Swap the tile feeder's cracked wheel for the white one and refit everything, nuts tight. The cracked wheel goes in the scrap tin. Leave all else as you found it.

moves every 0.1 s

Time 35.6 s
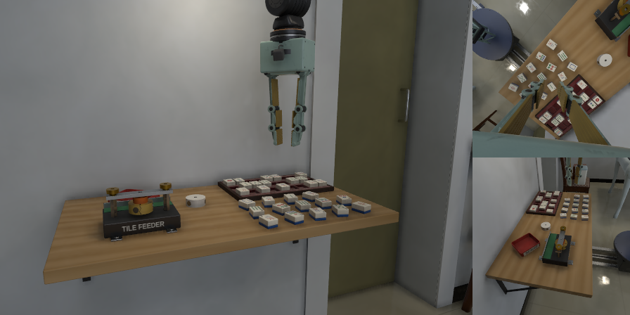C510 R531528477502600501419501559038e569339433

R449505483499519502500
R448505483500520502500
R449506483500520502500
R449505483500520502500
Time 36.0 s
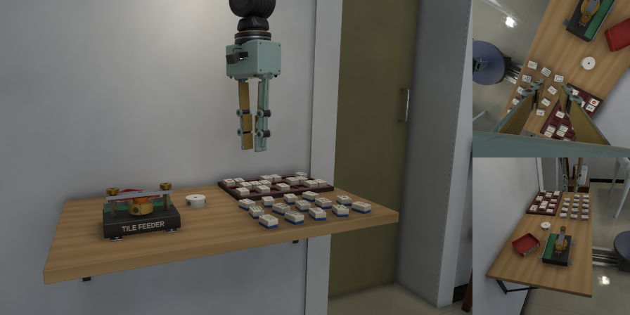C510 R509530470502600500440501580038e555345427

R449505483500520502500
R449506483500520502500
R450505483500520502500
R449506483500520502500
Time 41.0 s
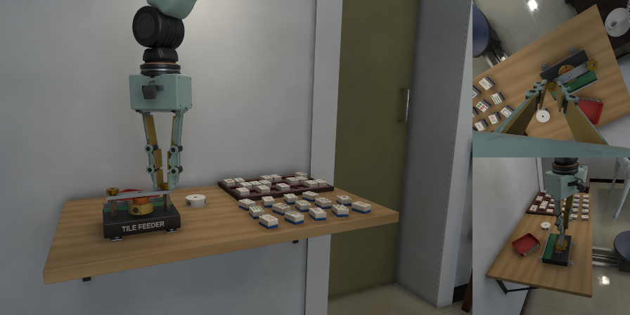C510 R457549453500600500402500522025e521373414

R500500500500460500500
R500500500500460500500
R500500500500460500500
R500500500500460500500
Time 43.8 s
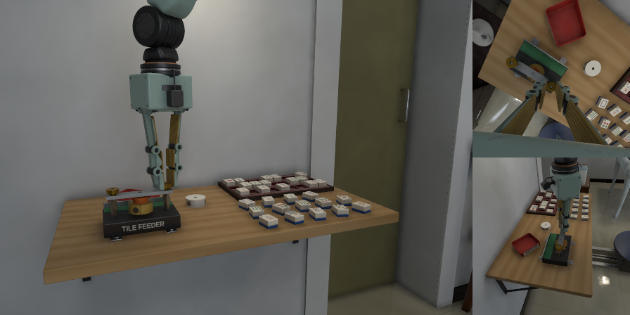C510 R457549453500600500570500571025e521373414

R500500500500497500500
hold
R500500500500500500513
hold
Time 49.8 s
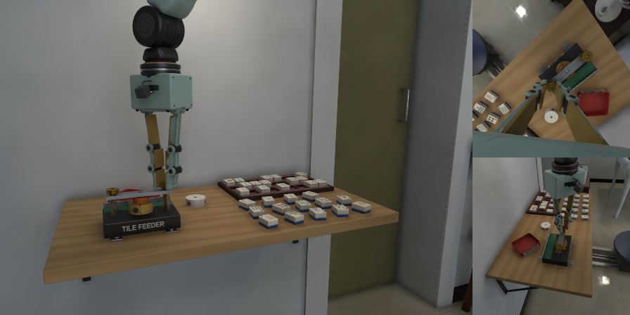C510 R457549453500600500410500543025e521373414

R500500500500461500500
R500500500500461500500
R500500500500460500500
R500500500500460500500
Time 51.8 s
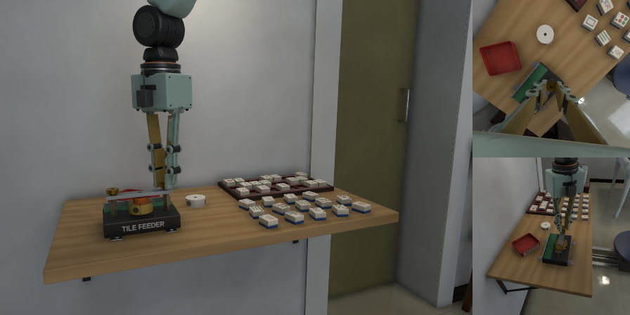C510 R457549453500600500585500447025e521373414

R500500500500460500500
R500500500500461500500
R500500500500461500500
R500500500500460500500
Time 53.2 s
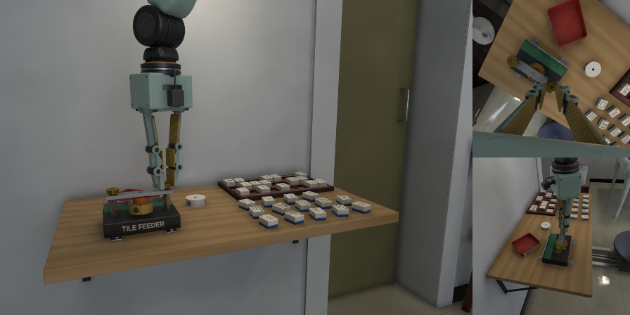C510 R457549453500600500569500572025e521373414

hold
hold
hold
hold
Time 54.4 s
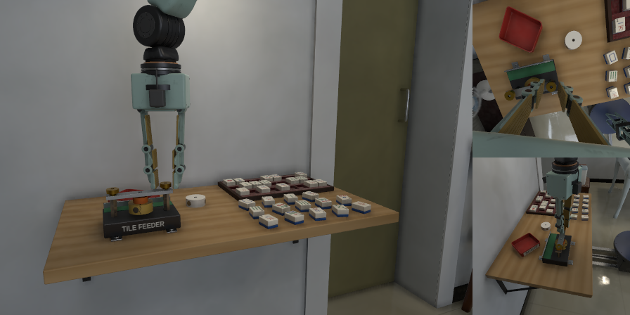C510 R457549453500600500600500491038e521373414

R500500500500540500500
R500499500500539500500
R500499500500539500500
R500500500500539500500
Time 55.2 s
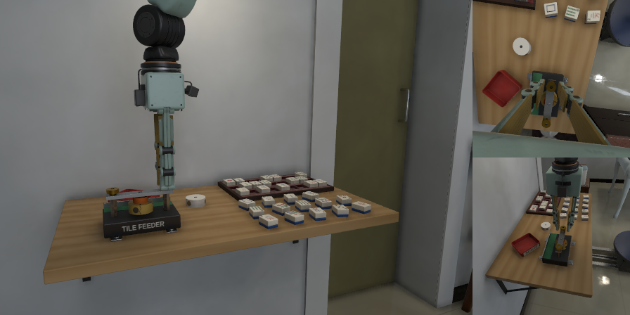C510 R457548453500600500526500403038e521372414

R500500500500539500500
R500500500500539500500
R500500500500540500500
R500500500500540500500
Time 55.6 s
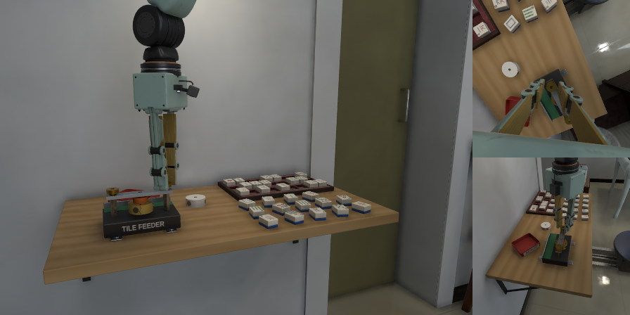C510 R457549453500600500467500406038e521373414

R500500500500539500500
R500500500500539500500
R500500500499540500500
R500500500500540500500
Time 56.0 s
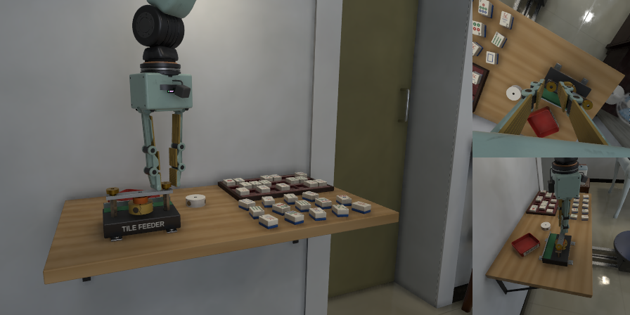C510 R457548453500600500419500441038e521373414

R500500500500539500500
R500500499500539500500
R500500500500539500500
R500500500500539500500
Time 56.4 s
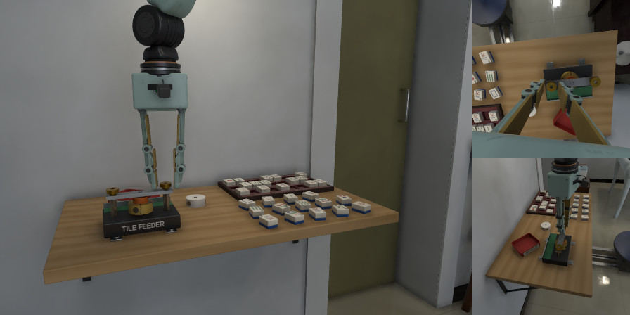C510 R457548453500600500400500497038e521373414

R500500500500540500500
R500500500500540500500
R500500500500539500500
R500500500500539500500
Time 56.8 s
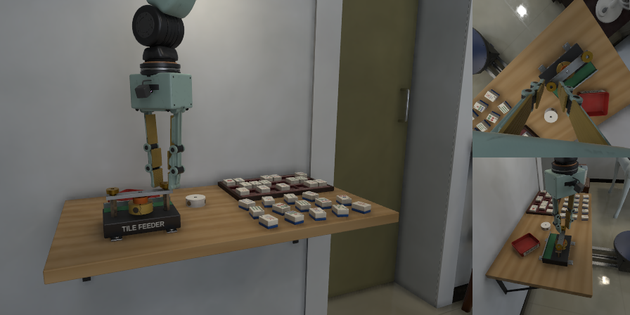C510 R457549453500600500416500555038e521373414

R500500500500540500500
R500500500500539500500
R500500500500539500500
R500500500500539500500
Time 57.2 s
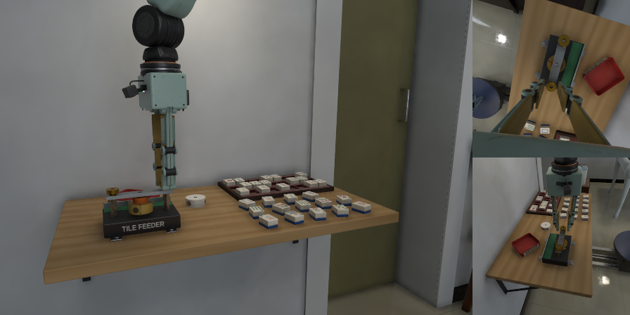C510 R457548453500600500462500592038e521373414

R500500500500538500481
R500500500500525500500
hold
hold
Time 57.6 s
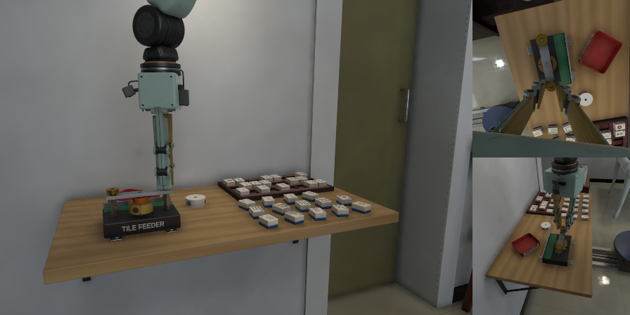C510 R457548453500600500499500600026e521373414

hold
hold
R500500500500498500493
R500500500500485500504
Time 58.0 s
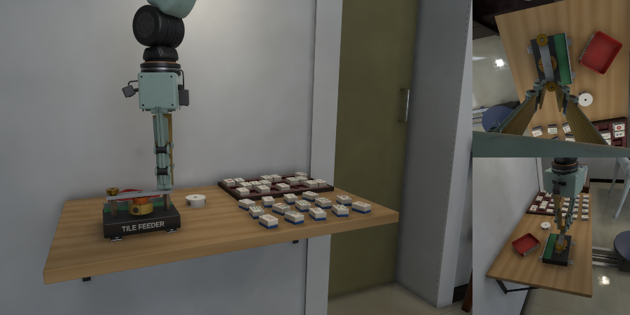C510 R457548453500600500497500600025e521373414

R500500500500469500500
R500500500500462500500
R500500500500461500500
R500500500500460500500
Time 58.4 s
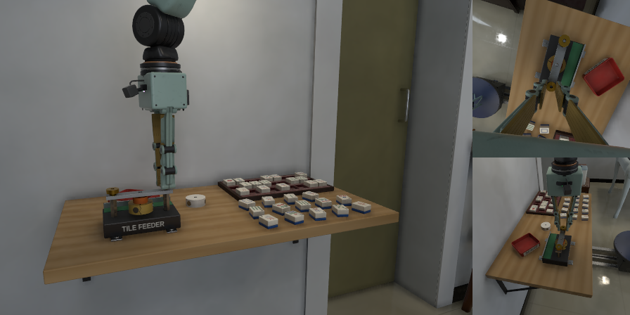C510 R457548453500600500447500585025e521373414

R500500500500460500500
R500500500500461500500
R500500500500461500500
R500500500500461500500
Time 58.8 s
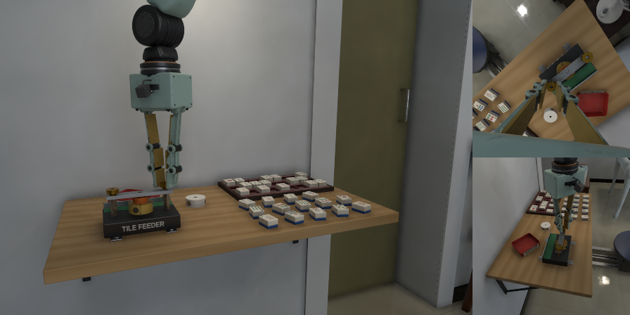C510 R457548453500600500408500540025e521373414

R500500500500460500500
R500500500500460500500
R500500500500460500500
R500500500500460500500
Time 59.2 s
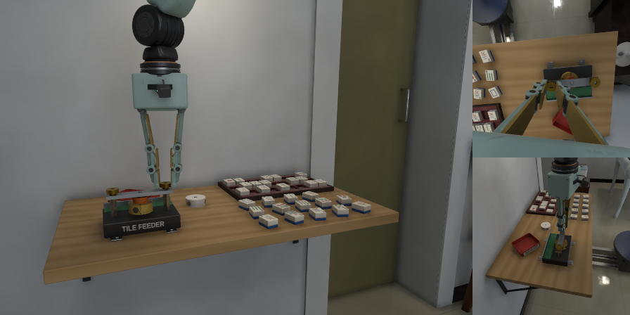C510 R457548453500600500402500481025e521373414

R500500500500461500500
R500500500500461500500
R500500500500460500500
R500500500500460500500
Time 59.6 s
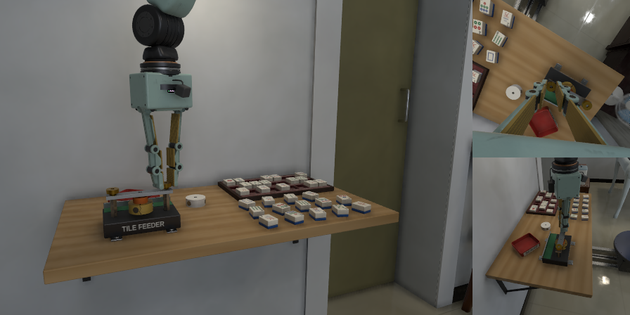C510 R457548453500600500430500428025e521373414

R500500500500461500500
R500500500500461500500
R500500500500461500500
R500500500500460500500
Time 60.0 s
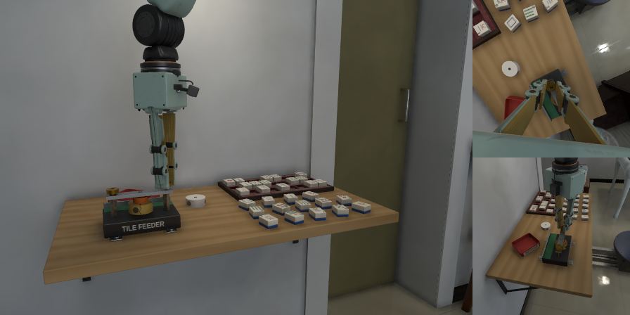C510 R457548453500600500483500401025e521372414

R500500500500460500500
R500500500500460500500
R500500500500461500500
R500500500500461500500
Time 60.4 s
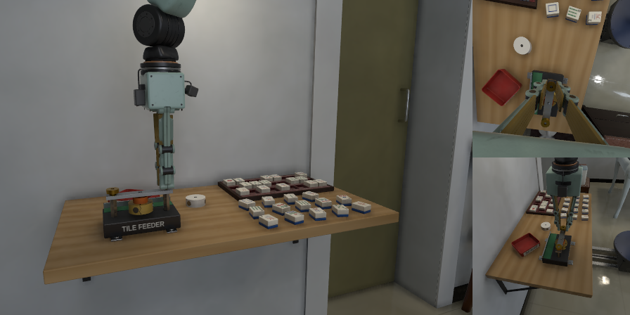C510 R457548453500600500542500409025e521372414

R500500500500461500500
R500500500500460500500
R500500500500460500500
R500500500500461500500
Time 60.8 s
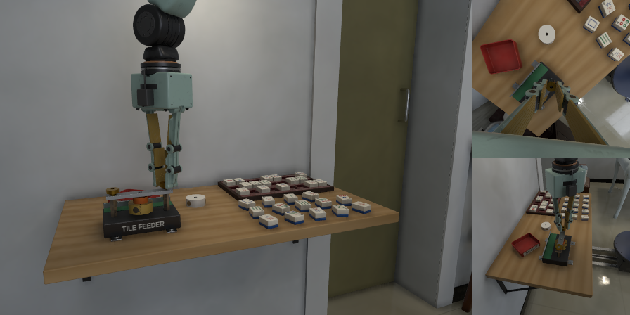C510 R457548453500600500586500449025e521372414

R500500500500460500500
R500500500500460500500
R500500500500460500500
R500500500500461500500
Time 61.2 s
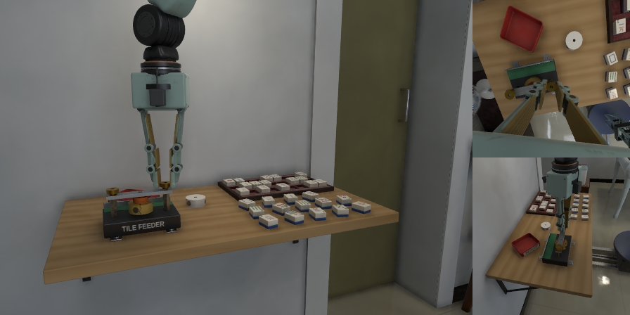C510 R457548453500600500600500507025e522372414

R500500500500461500500
R500500500500460500500
R500500500500461500500
R500500500500469500500
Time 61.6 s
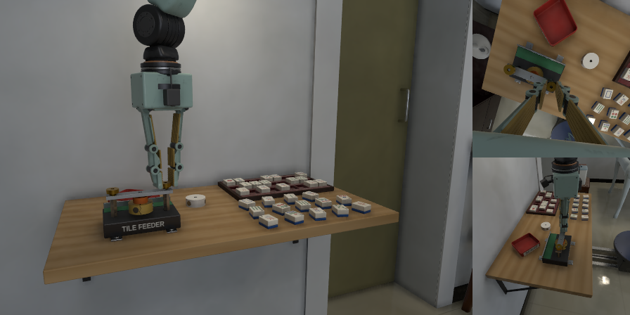C510 R457548453500600500578500562025e521372414

R500500500500485500500
hold
hold
R500500500500500500513
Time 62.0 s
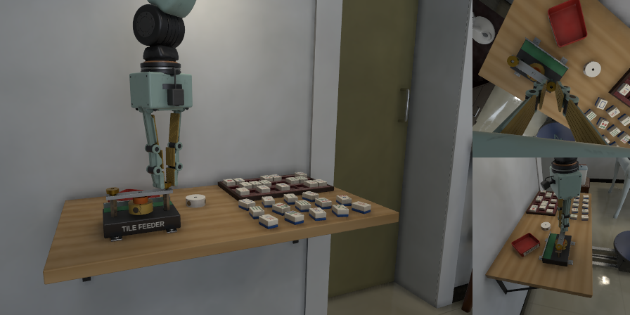C510 R457548453500600500569500572025e521372414

hold
hold
hold
R500500500500503500500
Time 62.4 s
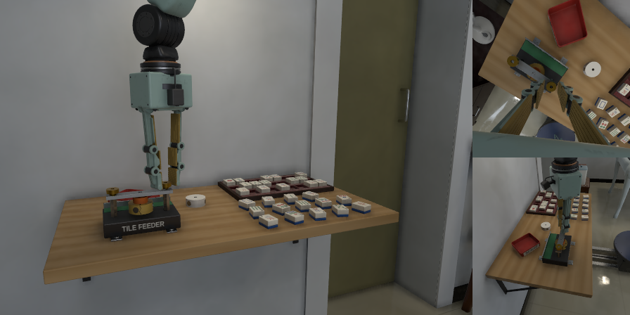C510 R457548453500600500569500572038e521372414

R500500500500517500500
R500500500500532500500
R500500500500539500500
R500500500500540500500
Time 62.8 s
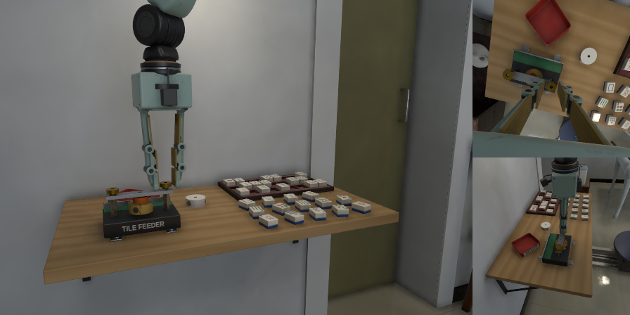C510 R457548453500600500589500546038e521372414

R500500500500539500500
R500500500500539500500
R500500500500540500500
R500500500500540500500
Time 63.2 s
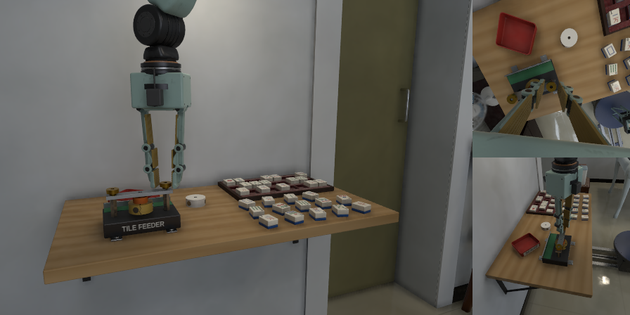C510 R457548453500600500598500480038e522372414

R500500500500539500500
R500500500500539500500
R500500500500540499500
R500500500500540499500
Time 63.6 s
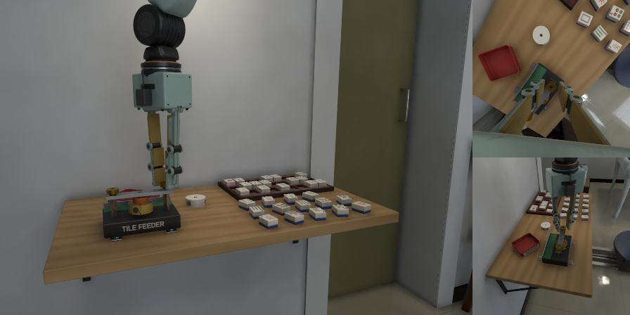C510 R457548453500600500569500428038e521372414

R500500500500539500500
R500500500500539500500
R500500500500540500500
R500500500500540500500
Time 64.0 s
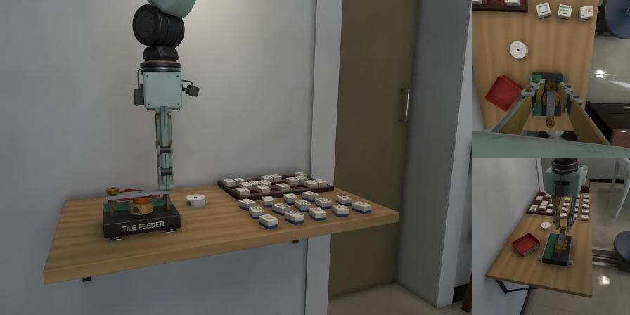C510 R457548453500600500516500401038e521373414

R500500500500539500500
R500500500500539500500
R500500500500540500500
R500500500500540500500
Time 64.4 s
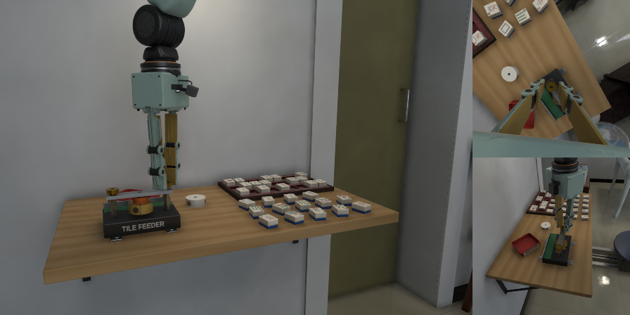C510 R457548453500600500457500410038e521372414

R500500500500539500500
R500500500500539500500
R500500500500539500500
R500500500500539500500
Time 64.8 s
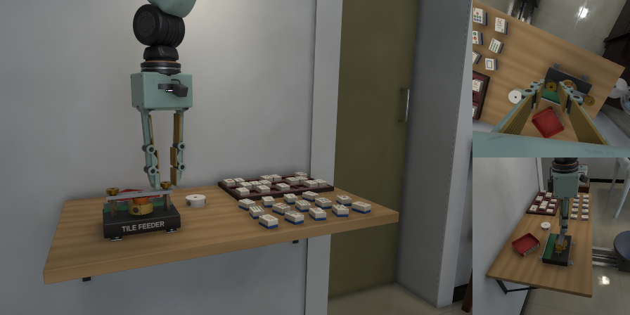C510 R457548453500600500414500450038e521372414

R500500500500540500500
R500500499500540500500
R500500500500539500500
R500500500500539500500
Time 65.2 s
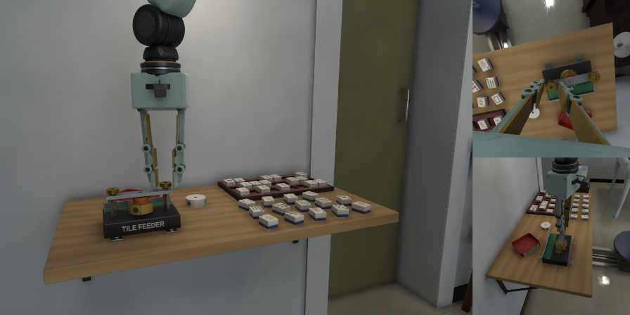C510 R457548453500600500400500508038e521372414

R500500500500540500500
R500500500500540500500
R500500500500538500481
R500500500500526500500
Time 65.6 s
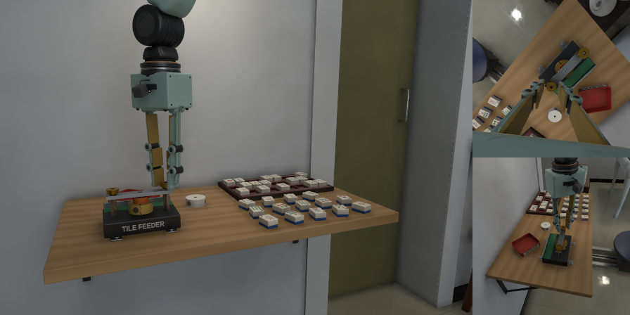C510 R457548453500600500422500563038e521372414

hold
R500500500500501500500
hold
hold
R500500500500499500493
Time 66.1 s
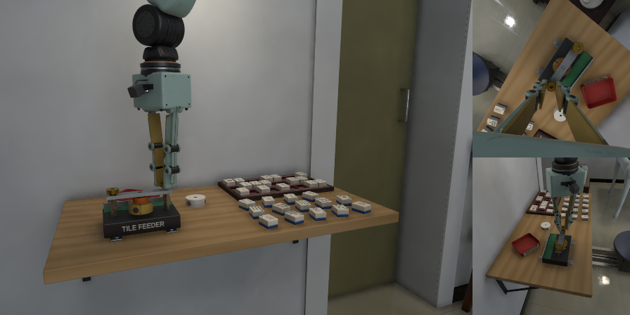C510 R457548453500600500428500569025e521372414

R500500500500486500504
R500500500500470500500
R500500500500462500500
R500500500500461500500
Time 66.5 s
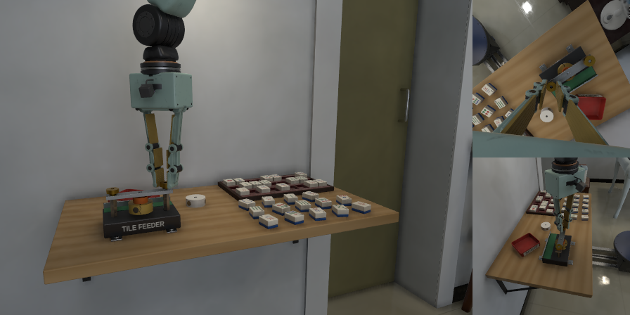C510 R457548453500600500405500532025e521372414

R500500500500461500500
R500500500500460500500
R500500500500460500500
R500500500500460500500
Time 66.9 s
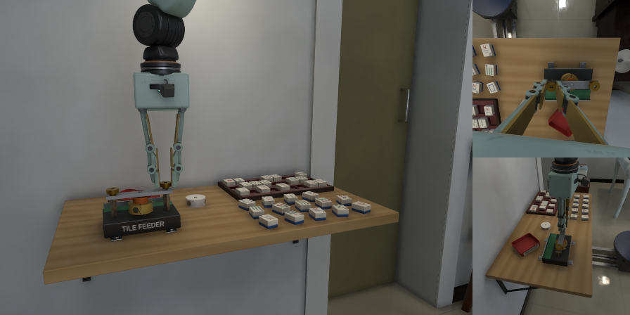C510 R457548453500600500404500472025e521372414

R500500500500461500500
R500500500500461500500
R500500500500460500500
R500500500500460500500
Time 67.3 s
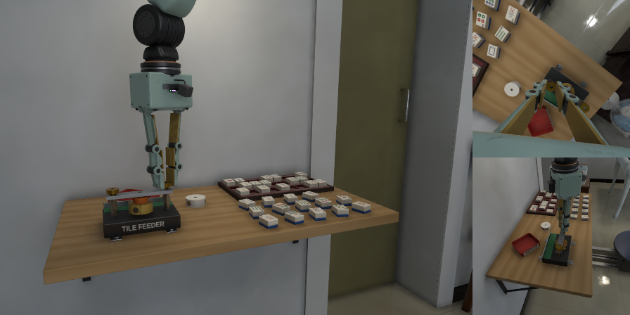C510 R457548453500600500437500422025e521372414

R500500500500460500500
R500500500500461500500
R500500500500461500500
R500500500500461500500
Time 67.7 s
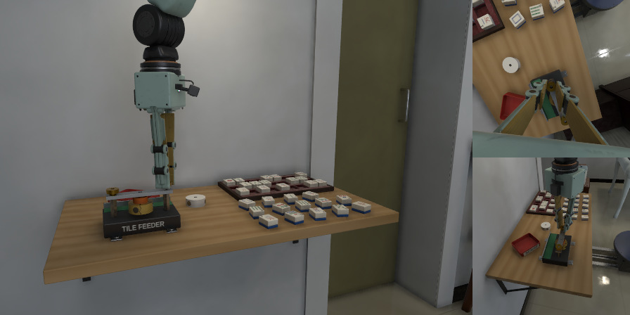C510 R457548453500600500492500400025e521372414

R500500500500460500500
R500500500500460500500
R500500500500461500500
R500500500500461500500
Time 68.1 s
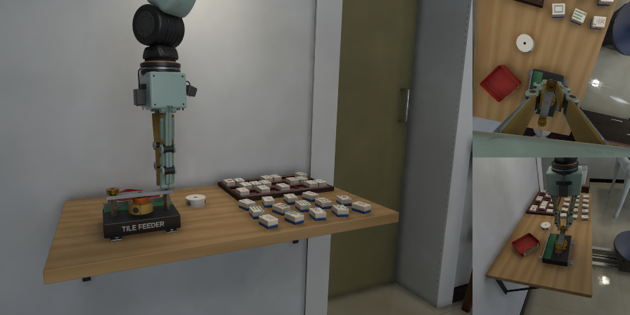C510 R457548453500600500550500413025e521372414

R500500500500460500500
R500500500500460500500
R500500500500461500500
R500500500500461500500
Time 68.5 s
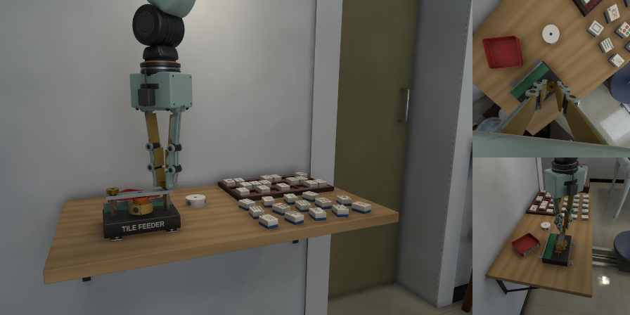C510 R457548453500600500587500450025e521372414

R500500500500460500500
R500500500500460500500
R500500500500461500500
R500500500500460500500
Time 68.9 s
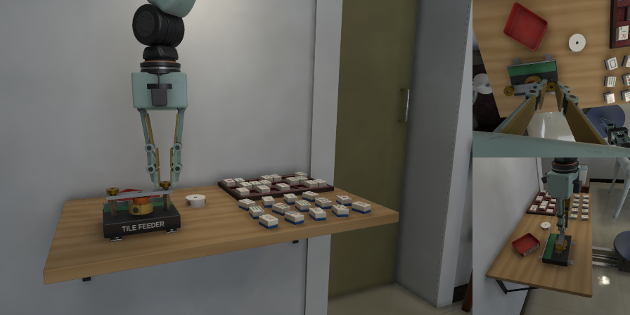C510 R457548453500600500599500516025e521372414

R500500500500460500500
R500500500500461500500
R500500500500461500500
R500500500500471500500
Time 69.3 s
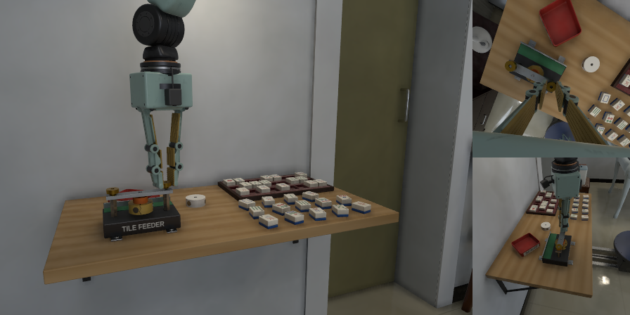C510 R457548453500600500573500568025e521372414

R500500500500487500500
R500500500500497500500
hold
R500500500500500500513
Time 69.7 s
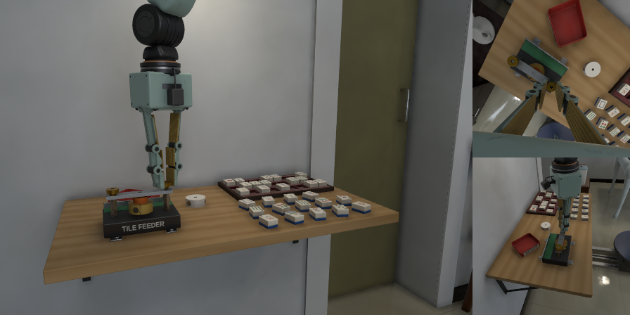C510 R457548453500600500569500572025e521372414

hold
hold
hold
hold
R500500500500511500500
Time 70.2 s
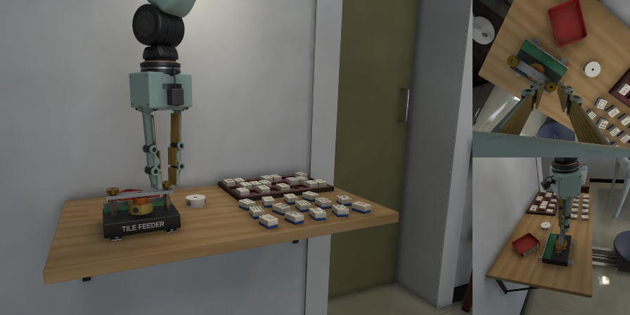C510 R457548453500600500569500572038e521372414

R500500500500527500500
R500500500500537500500
R500500500500539500500
R500500500500539500500
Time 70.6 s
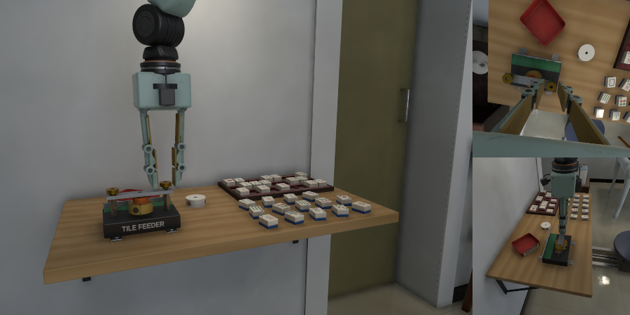C510 R457548453500600500595500531038e521372414

R500500500500540500500
R500500500500540500500
R500500500500540500500
R500500500500540500500
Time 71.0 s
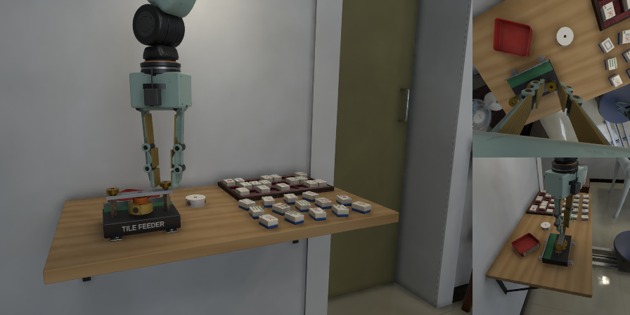C510 R457548453500600500596500471038e521372414

R500500500500539500500
R500500500500539500500
R500500500500539500500
R500500500500540500500
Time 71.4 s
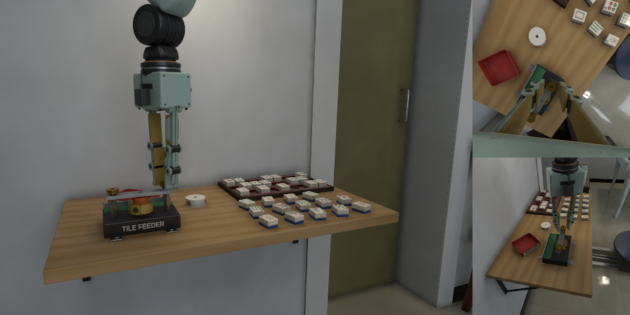C510 R457548453500600500563500422038e522372414

R500500500500540500500
R500500500500539500500
R500500500500539500500
R500500500500540500500
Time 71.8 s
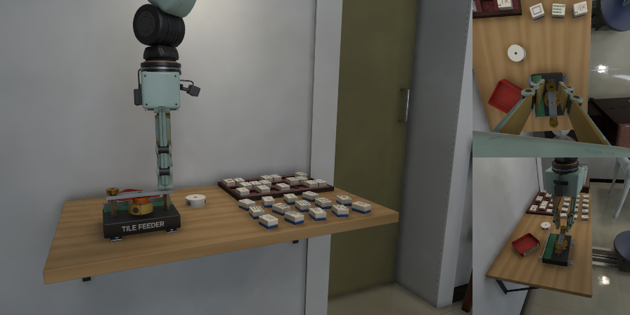C510 R457548453500600500507500400038e522372414

R500500500500539500500
R500500500500539500500
R500500500500539500500
R500500500500540500500
